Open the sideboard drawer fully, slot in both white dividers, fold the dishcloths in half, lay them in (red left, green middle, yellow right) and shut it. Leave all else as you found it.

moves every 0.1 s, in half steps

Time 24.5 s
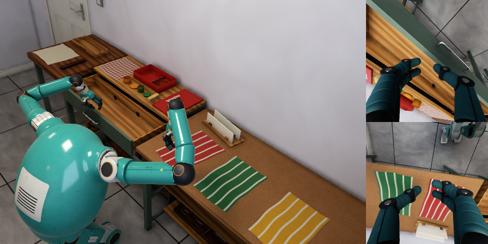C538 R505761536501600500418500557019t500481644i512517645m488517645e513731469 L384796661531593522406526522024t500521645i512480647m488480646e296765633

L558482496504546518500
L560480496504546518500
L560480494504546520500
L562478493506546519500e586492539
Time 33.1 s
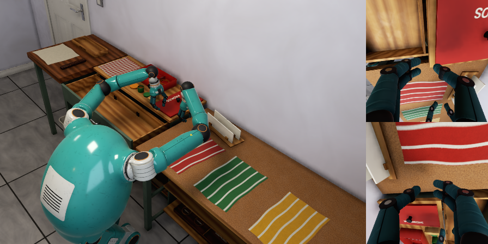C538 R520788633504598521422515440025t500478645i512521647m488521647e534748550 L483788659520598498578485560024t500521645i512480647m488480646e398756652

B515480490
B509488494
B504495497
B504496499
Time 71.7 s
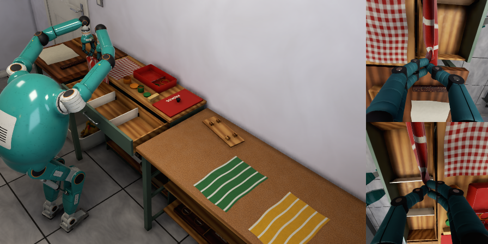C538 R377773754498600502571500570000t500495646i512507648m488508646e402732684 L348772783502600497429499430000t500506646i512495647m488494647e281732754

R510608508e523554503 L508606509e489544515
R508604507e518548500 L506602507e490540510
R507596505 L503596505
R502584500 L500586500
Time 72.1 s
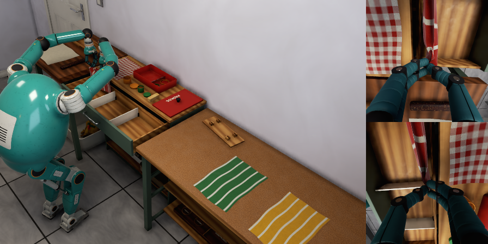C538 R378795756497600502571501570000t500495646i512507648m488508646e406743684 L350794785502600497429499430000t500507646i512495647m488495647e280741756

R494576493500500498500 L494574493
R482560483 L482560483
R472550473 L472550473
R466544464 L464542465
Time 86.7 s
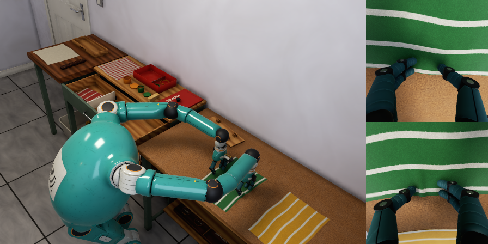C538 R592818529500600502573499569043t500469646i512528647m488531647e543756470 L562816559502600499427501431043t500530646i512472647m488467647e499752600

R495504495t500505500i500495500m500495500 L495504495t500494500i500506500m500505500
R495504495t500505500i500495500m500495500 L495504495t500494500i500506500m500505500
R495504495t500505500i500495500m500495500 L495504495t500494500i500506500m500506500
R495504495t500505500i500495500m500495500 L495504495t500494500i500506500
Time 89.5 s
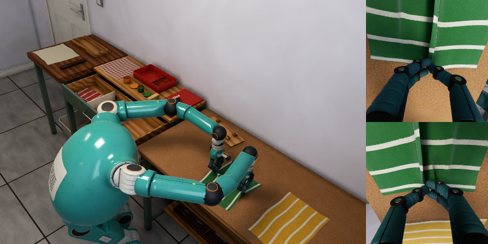C538 R588811525500600502573499569000t500495645i512506647m488508645e542753463 L558810555502600499427501431000t500509646i512501646m488496647e498748602

hold
L500500500
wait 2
R500484500 L500484500
R500464500 L500464500
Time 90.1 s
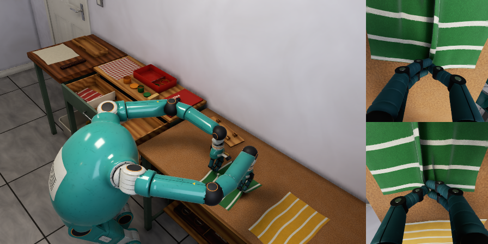C538 R588810525500600502573499569000t500495645i512506647m488508645e542752464 L558808555502600499427500431000t500508645i512502646m488496647e498747602

R500436500 L500436500
R500418500e499458504 L500418500e494450491
R500408498 L500406500
R496408501500500502500 L498406502
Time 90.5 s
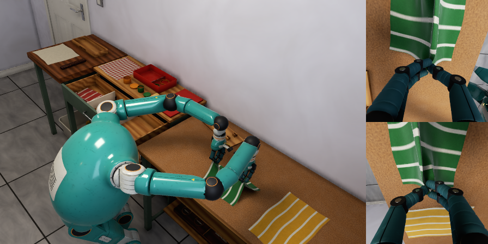C538 R588793525500600502573499569000t500495645i512506647m488508645e542744465 L558792555502600499428501431000t500508645i512502646m488496647e498738601

R492414512500504502500 L497414513500504500500
R485424526500508500500 L496424531500508500500
R472442551500514500500 L492442559500514500500
R462458573500520502500 L487460584500520502500
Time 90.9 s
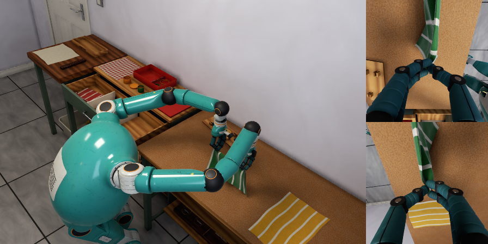C538 R584777530500600502576499564000t500495645i512506647m488508645e542738470 L557776561502600499424501436000t500508645i512502646m488496646e495730604

R455468587500524502500e500478557 L484470599500524500500e477484574
R451470590500526500500e498476558 L485472605500526500500e470484574
R451470588500526500500e495480562 L483470606500526500500e468488570
R451470588502524502500e489472566 L482470602500526500500e468490564
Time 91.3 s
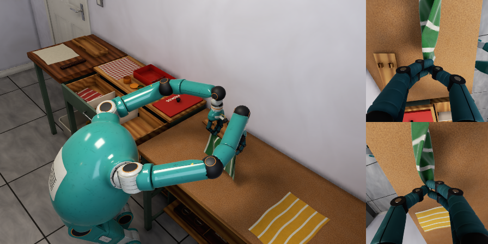C538 R575771547500600502586499551000t500495645i512506647m488508645e541733483 L555770581502600498414501449000t500507645i512504644m488496646e489728620

R451470590502524502500e483464565 L485472603500524500500
R453470589502526500500e480466572 L485474605500524502500
R453470587502526500500 L483472604500526502500
R451470588502526502500 L485470603500526500500
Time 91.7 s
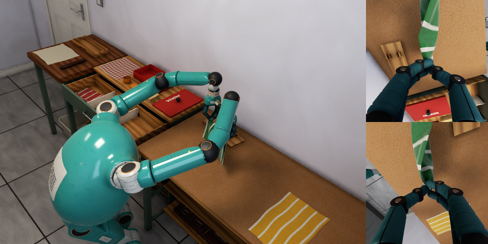C538 R564764568500600503595499532000t500495645i512506647m488508645e537726499 L551763606501600497405500468000t500507645i512504644m488496646e483726631

R451472588502524502500 L484472601500524500500
R454472583500522500500 L484474597500524500500
R464478565500518500500 L488480578500520500500
R476486544502514500500 L492486551500512500500
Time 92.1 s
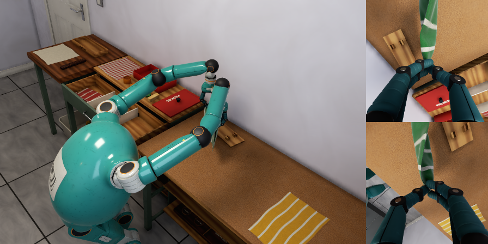C538 R554758585499600503599500516000t500495645i512506647m488508645e530723516 L548757626500600496401500485000t500507645i512504644m488496646e478725637

R490494520 L497492523502506500500
hold
hold
R500500500
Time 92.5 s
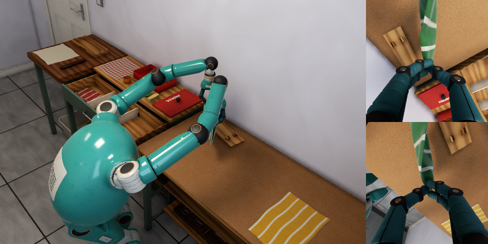C538 R553757588500600504599500513000t500495645i512506647m488508645e528723518 L547756629500600497401500487000t500507645i512504644m488496646e477725637

hold
hold
hold
hold
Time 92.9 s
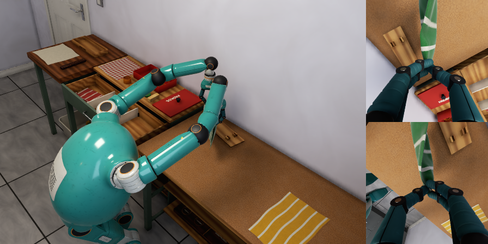C538 R553757588500600504599500513000t500495645i512506647m488508645e528723518 L547756629500600497401500487000t500507645i512504644m488496646e477725637

hold
hold
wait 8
R500504500 L500504500
R500524500 L500524500
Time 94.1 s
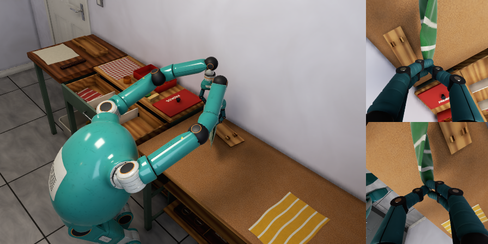C538 R553757588500600504599500513000t500495645i512506647m488508645e528723518 L547757629500600497401500487000t500507645i512504644m488496646e477725638

R502548500 L500548500e492520520
R502576502 L502576502e489528525
R502594502e525540483 L502592502
R500596500498500500500 L498596500
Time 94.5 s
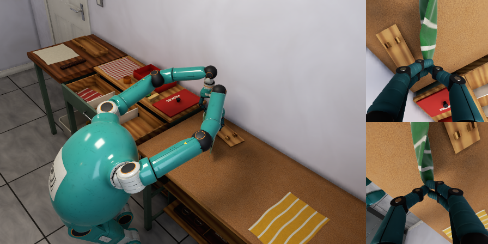C538 R553773588499600504599500513000t500495645i512506647m488508645e533730515 L547772629500600497401500487000t500507645i512504644m488496646e476731642

R494578499 L494580499
R481570498 L479570498
R469556496 L467556497
R454548495 L454546493
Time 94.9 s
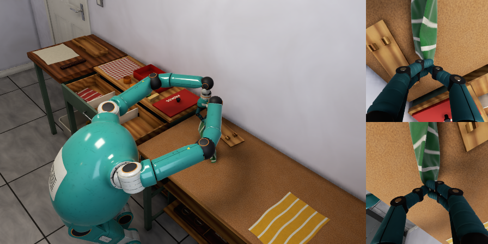C538 R549788587499600504599500513000t500495645i512506647m488508645e536738511 L544787628500600497401500487000t500507645i512504644m488496646e471738649

R445544493 L445540491
R442538494 L441536492
R441538492 L441538492
R442538494500500500500e504510491 L441538492
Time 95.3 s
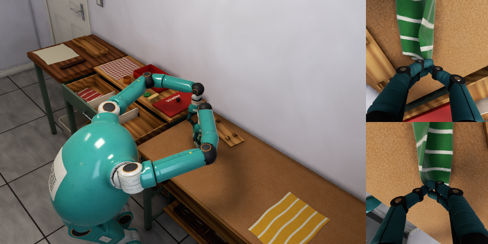C538 R536796586500600504599500513000t500495645i512506647m488508645e538742508 L531796627501600497401500487000t500507645i512504644m488496646e461742657

R442540494 L441538492
R442540494 L442540494
R445542493 L445542493
R452540494 L452538494
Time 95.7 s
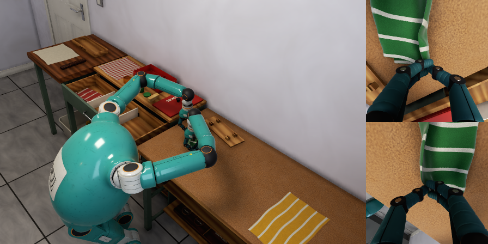C538 R524805584500600504599500513000t500495645i512506647m488508645e539745507 L519804625501600497401500487000t500507645i512504644m488496646e452744662

R458538496 L458536494
R463536498 L462536496e477502509
R467534497 L467536497
R474528495 L475526497
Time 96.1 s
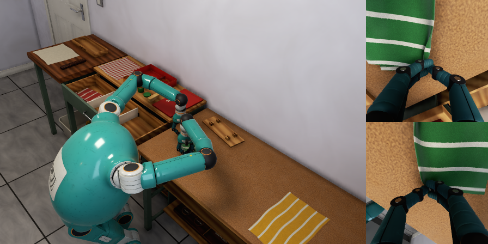C538 R516813583499600504599500513000t500495645i512506647m488508645e539749509 L510812624501600497401500487000t500507645i512504644m488496646e446745665

R481520498 L481520496
R490510500 L489510498
hold
hold
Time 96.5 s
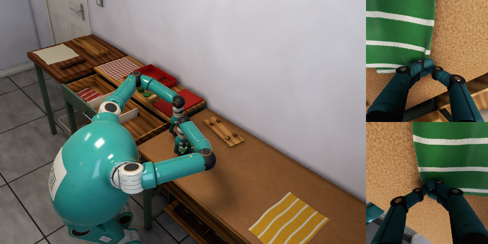C538 R513815583499600504599500513000t500495645i512506647m488508645e539751509 L508814624500600497401500487000t500507645i512504644m488496646e445746665

hold
Lt500491495i500502498m500507496
Lt500504499i500488501m500494499
Lt500517501i500477502m500481500
Lt500522501i500472502m500477500
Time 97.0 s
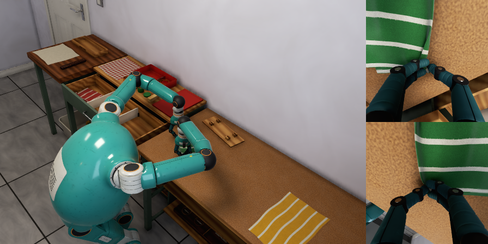C538 R513815583499600504599500513000t500495645i512506647m488508645e538751509 L508814624500600497401500487009t500515645i512491645m488487646e445746665

Lt500520501i500476502m500480501
Lt500510500m500489500
hold
Li500497500m500499500
hold
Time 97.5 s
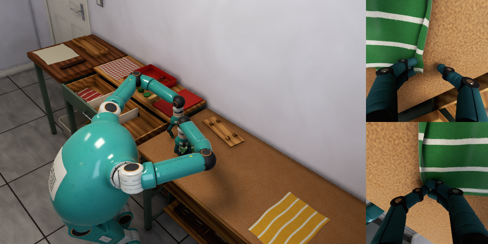C538 R513815583499600504599500513000t500495645i512506647m488508645e539751509 L508814624500600497401500487040t500529645i512472647m488472646e445746665

hold
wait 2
L502494500
L504484501
L506476501
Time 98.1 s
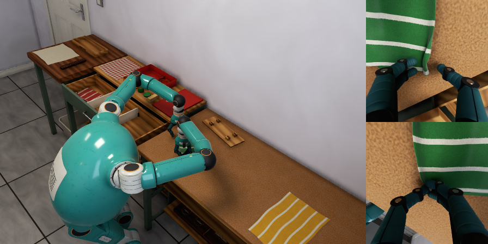C538 R513815583499600504599500513000t500495645i512506647m488508645e539751509 L508812624500600497401500487040t500529645i512472647m488472646e445745665

L506470501
L506466501
L506466501
L506472501
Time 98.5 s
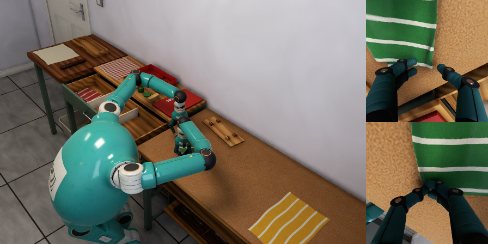C538 R513815583499600504599500513000t500495645i512506647m488508645e539751509 L510805624500600497401500487040t500529645i512472647m488472646e445743665

L504480501
L504488499
L502494500
hold
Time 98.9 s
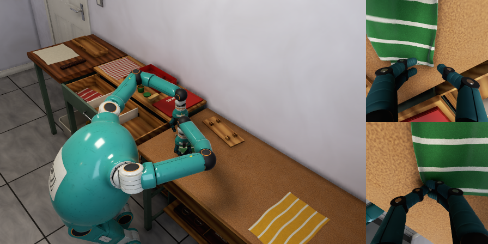C538 R513815583499600504599500513000t500495645i512506647m488508645e538751509 L510803624500600497401500487040t500529645i512472647m488472646e446742665

hold
L500510500
L500520500
L500528500
L500530500
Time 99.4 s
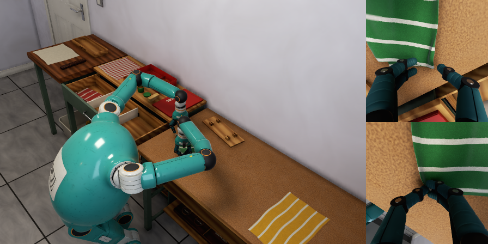C538 R513815583499600504599500513000t500495645i512506647m488508645e538751509 L510807624500600497401500487040t500529645i512472647m488472646e446744665

L500528500
L502524500
L502514500
L500506500
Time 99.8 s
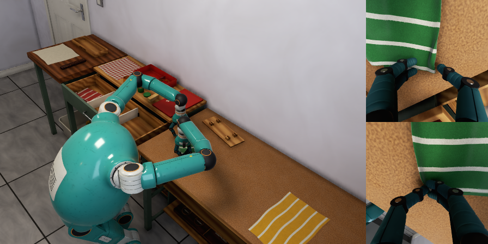C538 R513815583499600504599500513000t500495645i512506647m488508645e539751509 L511811624500600497401500487040t500529645i512472647m488472646e447746665

hold
hold
L494504499
L489508498
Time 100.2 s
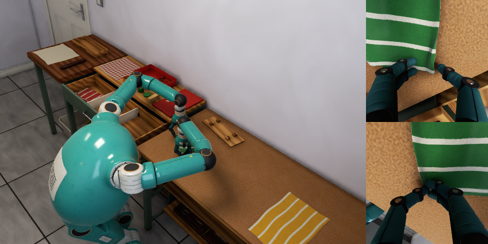C538 R513815583499600504599500513000t500495645i512506647m488508645e539751509 L510812624500600497401500487040t500529645i512472647m488472646e446746665

L487512499
L489516498
L492516500
L496514501
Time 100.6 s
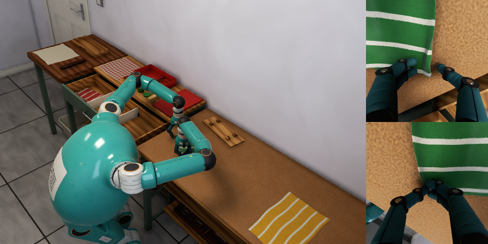C538 R513815583499600504599500513000t500495645i512506647m488508645e539751509 L508815624500600497401500487040t500529645i512472647m488472646e445747665

L500508500
hold
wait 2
Lt500495500i500505500m500504500
L500500500
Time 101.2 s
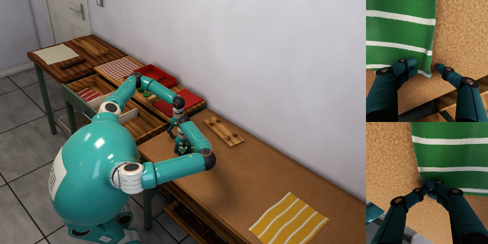C538 R513815583499600504599500513000t500495645i512506647m488508645e539751509 L508816624500600497401500487036t500527645i512474647m488474646e445747666

Li500505500m500504500
Lt500496500i500505500m500504500
Lt500496500i500505500m500504500
Lt500496500i500505500m500504500
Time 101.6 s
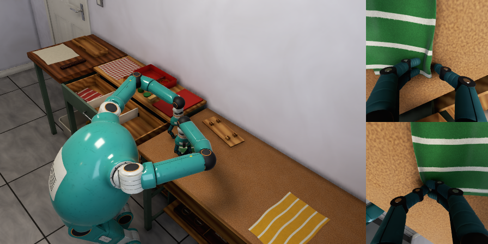C538 R513815583499600504599500513000t500495645i512506647m488508645e539751509 L508816624500600497401500487026t500522645i512480647m488478646e445747666

Lt500496500i500505500m500504500
Lt500496500i500505500m500504500
Lt500496500i500505500m500504500
Lt500496500i500505500m500504500
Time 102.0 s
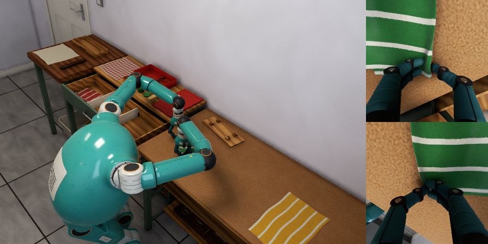C538 R513815583499600504599500513000t500495645i512506647m488508645e539751509 L508816624500600497401500487016t500517645i512486647m488483646e445747666

Lt500496500i500505500m500504500
Lt500496500i500505500m500504500
Lt500496500i500505500m500504500
Lt500496500i500505500m500504500
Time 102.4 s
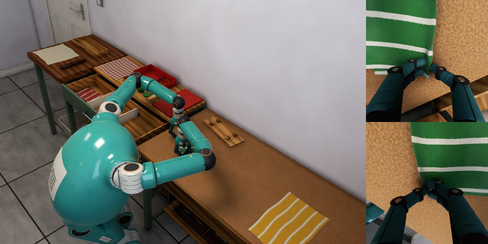C538 R513815583499600504599500513000t500495645i512506647m488508645e539751509 L508816624500600497401500487007t500513645i512491647m488487646e445747666

Lt500496500i500505500m500505500
Lt500496500i500505500m500505500
Lt500496500i500506500m500505500
Lt500495500i500507499m500505500
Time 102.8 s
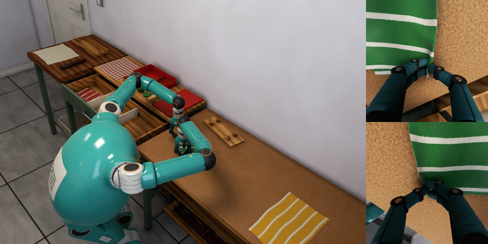C538 R513815583499600504599500513000t500495645i512506647m488508645e539751509 L508816624500600497401500487001t500510646i512493648m488491647e445747666

Lt500494500m500505500
Lt500498499i500504498m500506500
Lm500506500
Lt500494497i500506497m500504498
Lt500488495i500510496m500506496
Lt500483493i500513495m500509495
Lt500482492i500514493m500511494
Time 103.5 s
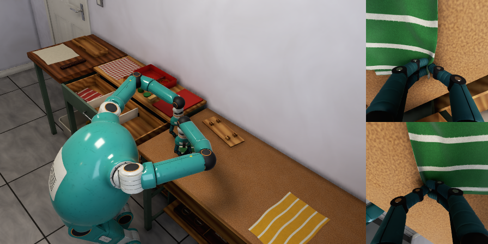C538 R513815583499600504599500513000t500495645i512506647m488508645e539751509 L508816624500600497401500487000t500509646i512495648m488494647e445747666

L498502500m500511495
Li500514493
hold
L498500500
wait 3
L498502500
hold
L498500500
Le498492500
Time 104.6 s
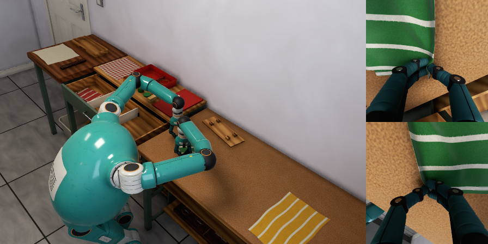C538 R513815583499600504599500513000t500495645i512506647m488508645e539751509 L507816624501600497401500487000t500509646i512495648m488494647e444747666

hold
hold
L498502500
hold
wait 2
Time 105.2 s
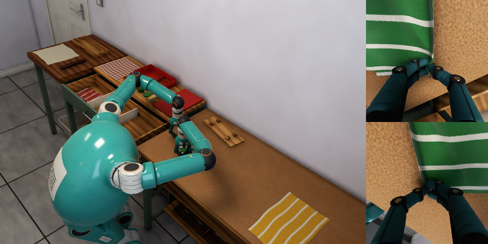C538 R513815583499600504599500513000t500495645i512506647m488508645e538751509 L507816624501600497401500487000t500508646i512494648m488494647e444746666

L500496500
L502484500
L504482499
hold
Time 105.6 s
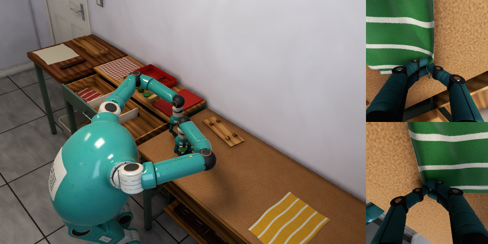C538 R513815583499600504599500513000t500495645i512506647m488508645e538751509 L507814624500600497401500487000t500508646i512494648m488494647e444745666

hold
L500498502
Lt500485493
hold
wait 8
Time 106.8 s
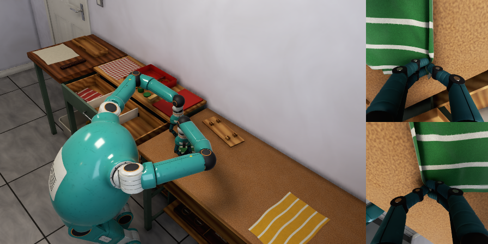C538 R513815583499600504599500513000t500495645i512506647m488508645e538751509 L507813624500600497401500487000t500507646i512496648m488494647e444745666

R508488500 L508488500
R518472500 L521472502
R531450504 L533452503
R542436506e499462496 L542440506
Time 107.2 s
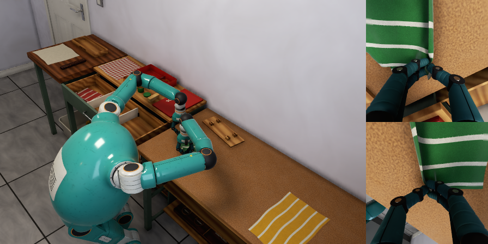C538 R517810583499600504599500513000t500495645i512506647m488508645e539748508 L511808624500600497401500487000t500507646i512496648m488494647e447744664

R548426506e497454496 L548432506
R548422504 L551428508
R548422504 L553426507
R550422506 L553426507
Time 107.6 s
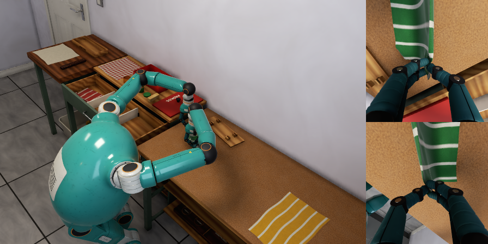C538 R527793585499600504599500513000t500495645i512506647m488508645e538739507 L522792626500600496401500487000t500507646i512496648m488494647e455740660

R554420505 L555422507e544470468
R556418505 L557420507e544466464
R558416506 L557418509e550462457
R557416507 L557418509
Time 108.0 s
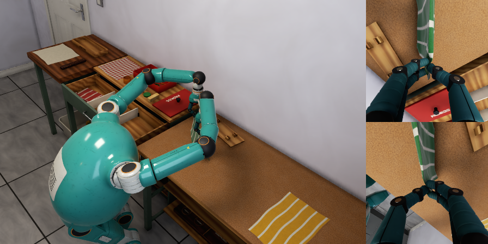C538 R540776586499600503599500513000t500495645i512506647m488508645e535731510 L534775627500600496401500487000t500507646i512496648m488494647e465733653

R557414507 L559416508
R554422505 L555422509
R542438504 L542440508
R527458503 L527460504
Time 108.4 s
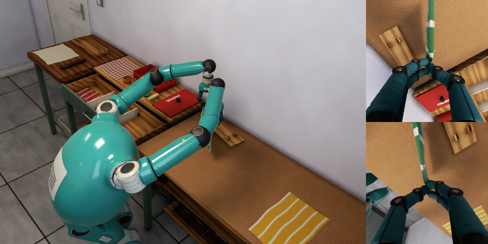C538 R551760588499600503599500513000t500495645i512506647m488508645e529724517 L546759628500600496401500487000t500507646i512496648m488494647e476726640

R515480501 L515480503
hold
hold
hold
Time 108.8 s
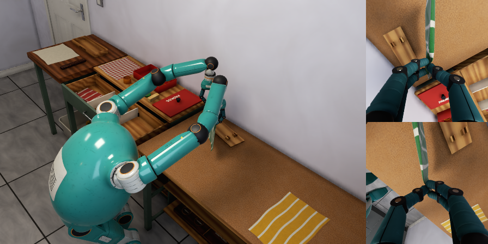C538 R553757588500600503599500513000t500495645i512506647m488508645e528723519 L547756629500600497401500487000t500507646i512496648m488494647e478724637

hold
hold
hold
hold
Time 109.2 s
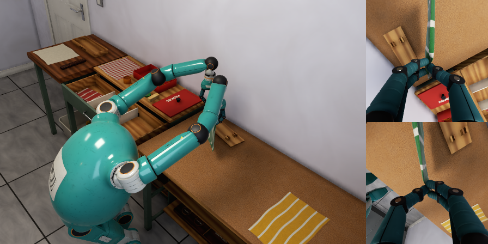C538 R553757588500600503599500513000t500495645i512506647m488508645e528723519 L547756629500600497401500487000t500507646i512496648m488494647e477725637

hold
hold
hold
hold
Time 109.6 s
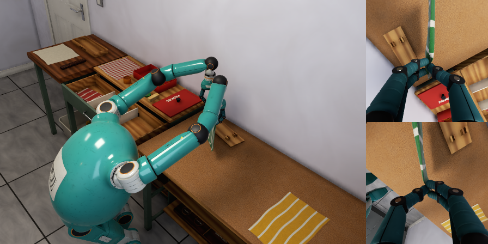C538 R553757588500600503599500513000t500495645i512506647m488508645e528723519 L547756629500600497401500487000t500507646i512496648m488494647e477725637

hold
hold
hold
hold
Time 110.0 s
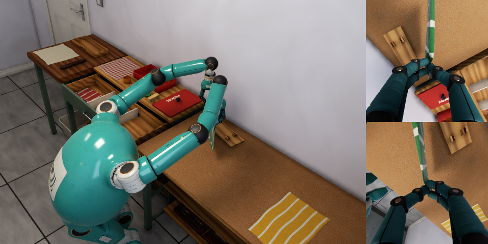C538 R553757588500600503599500513000t500495645i512506647m488508645e528723519 L547756629500600497401500487000t500507646i512496648m488494647e477725637

hold
hold
hold
hold
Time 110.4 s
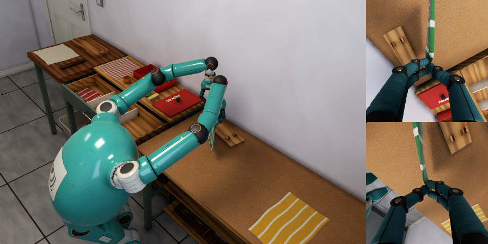C538 R553757588500600503599500513000t500495645i512506647m488508645e528723519 L547756629500600497401500487000t500507646i512496648m488494647e477725637

hold
hold
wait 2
B499501501
B496506504
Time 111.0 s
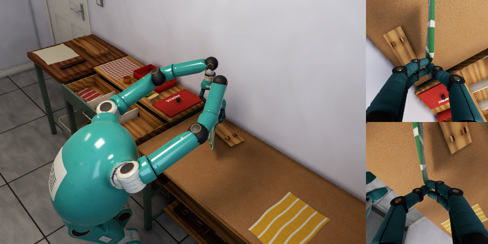C538 R553757588500600503599500513000t500495645i512506647m488508645e528723519 L547756629500600497401500487000t500507646i512496648m488494647e477725637

B491512510
R496498503500500500500 B485519516
B480525521
B476529524
